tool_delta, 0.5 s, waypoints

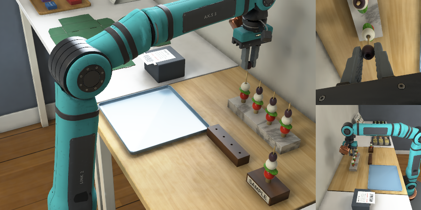R 277 662 1183, 0 100 0, -89 0 -45, 20. Camera 834, 0 57 82, 100 0 0

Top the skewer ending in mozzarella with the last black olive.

R499500535500500500497
